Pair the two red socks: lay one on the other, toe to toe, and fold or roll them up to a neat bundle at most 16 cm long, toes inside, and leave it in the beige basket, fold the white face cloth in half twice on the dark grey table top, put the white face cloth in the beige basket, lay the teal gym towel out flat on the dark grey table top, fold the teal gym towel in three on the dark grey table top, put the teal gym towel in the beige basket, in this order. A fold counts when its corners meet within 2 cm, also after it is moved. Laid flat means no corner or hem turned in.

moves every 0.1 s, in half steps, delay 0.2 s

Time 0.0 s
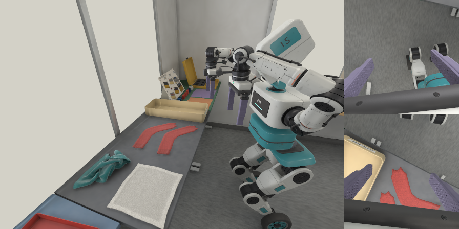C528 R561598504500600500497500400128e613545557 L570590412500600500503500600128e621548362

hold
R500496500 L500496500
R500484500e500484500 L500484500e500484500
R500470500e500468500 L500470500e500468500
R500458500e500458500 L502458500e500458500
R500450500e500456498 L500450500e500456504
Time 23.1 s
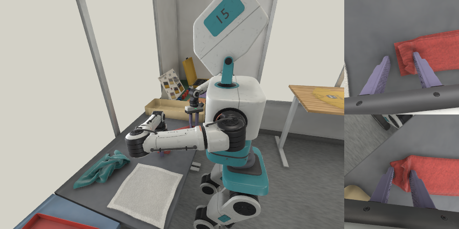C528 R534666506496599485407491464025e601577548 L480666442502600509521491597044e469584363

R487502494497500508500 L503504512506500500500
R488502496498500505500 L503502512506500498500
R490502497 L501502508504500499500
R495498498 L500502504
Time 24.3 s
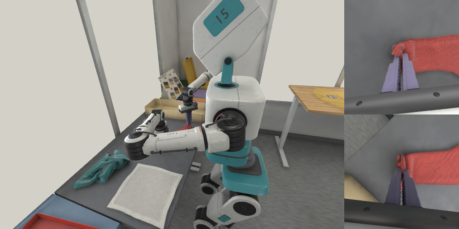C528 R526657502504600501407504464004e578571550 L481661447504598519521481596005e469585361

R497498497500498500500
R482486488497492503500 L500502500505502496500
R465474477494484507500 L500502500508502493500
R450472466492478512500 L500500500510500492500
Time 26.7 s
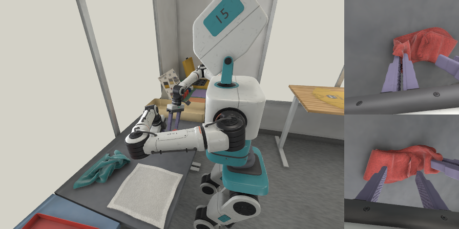C528 R497645479480596479436471429064e561567547 L484653457520595524528471591005e469584365

R565470573499500498516 L531482563503524507500
R568478574497498497500 L533498556504528509500
R570484576496498500518 L533512552506528509500
R569490578499500498500 L534528549508524510500
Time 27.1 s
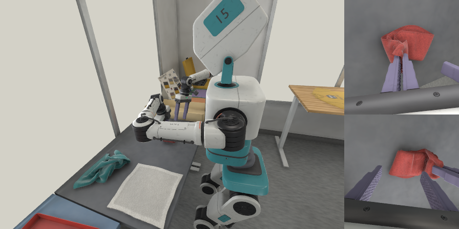C528 R511637494479595477436469430093e588571550 L491646471520596521545472585005e473580382

R568496574503500497509e592542466 L533540545510520509500
R556500562504500499500e565534468 L525540537511512506500
R540500547506500498500e545520478 L519532527510506503517
R523502525 L508518510
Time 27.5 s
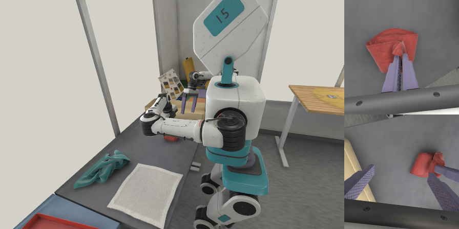C528 R526634510480595476436468429120e612579544 L499651482517596522562472574005e477583393

L495504498502502499539
R501500502 L491498493
L492492490
L491470488e490478485
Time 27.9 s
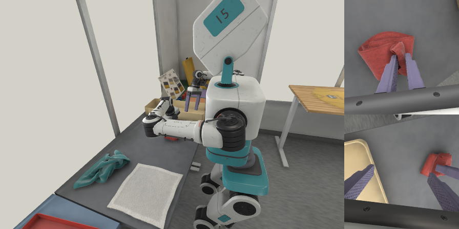C528 R531634517480595478436470429120e618582540 L501656485517595525564470570028e478586394

L489448487e489464487
L489442487
L488448485498498501500
R497500499 L480462471497490499500
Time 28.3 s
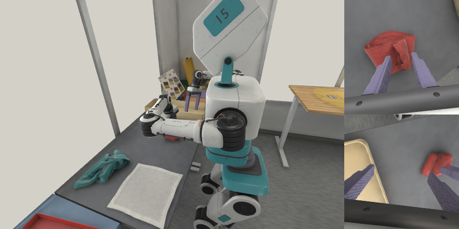C528 R531634517481596478436471429120e618582541 L498649483517595526564469570044e476582391

R494500496 L470476450495480498500
R490500491502500499500 L456480425490468495500
R489500487504500499500 L444478406487460494500
R485500482503500497500 L440482397490456495500e476478406
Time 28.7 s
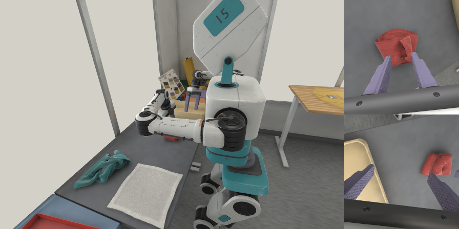C528 R531634516481596478436471429120e617582541 L494641476516596525558471576044e473577385

R479498480503500497500 L440490395490454497500e484480405
R476498477505500496500 L438496396489454500500e492480409
R473500476505500496503 L438502396489454500500
R473498476505500496500 L440502395489454500500
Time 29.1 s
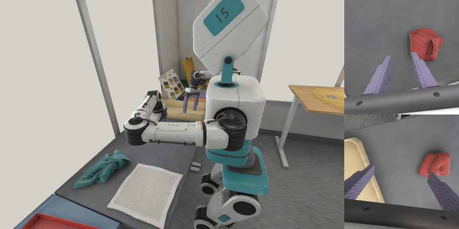C528 R527634513483596480436474428120e611578544 L481637455511597522530476592044e469573365

R473498474505500496500 L440504395489454500500
R475500473505500496500 L438504396489454500500
R473500474505500496500 L438504396490454497500e518492424
R473498474505500496500 L440502395490454497500e522490425
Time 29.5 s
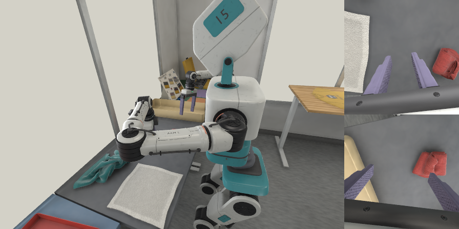C528 R522634507486598484435479427123e600574548 L468637432503598518496482598044e469572345

R473498474505500496500 L440502395490454497500e524494430
R475500473503500497500 L438504396490454497500e524502441
R475500473503500497500 L438504396491454495500e525500447
R473500474505500496500 L440504395491454495500e526498451
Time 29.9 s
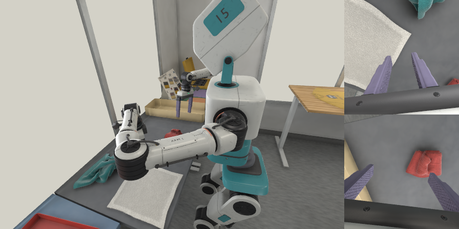C528 R516633502489599488434484427123e586569550 L454638408500599512461489592044e474570328

R470498473505500496503e437474492 L438502396491454495500e523498459
R469498469505500496500 L438502396491454495500e518502469
R465498464507500495504 L438500396495454498500e520500469
R458500458508500493500 L440502397494454500500e518500474
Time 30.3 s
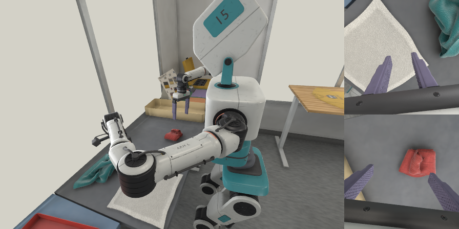C528 R510633496493599492433489426123e573565549 L441639385501600506431496573044e479571317

R452498454508500493500 L442502402493458503500e512498482
R461498460506500493500 L453500424494466502500
R471498470505500496500 L468498446496476501500
R486498486 L485500472496488501500
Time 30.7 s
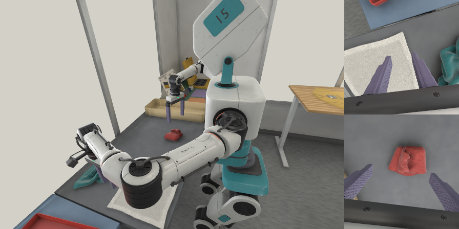C528 R501633487498600498433497426127e553558543 L428639363501600502411500545044e483571312

hold
R500500500 L501500502
hold
R500504500
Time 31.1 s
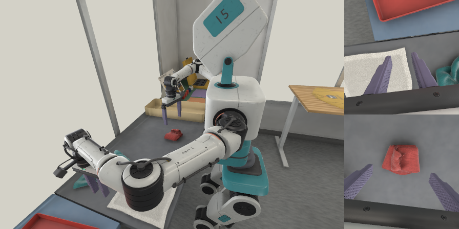C528 R497633483500600500433500426127e546557540 L423639355500600500406500535044e484571311

R499524498
R499546496
R498566494
R498578494
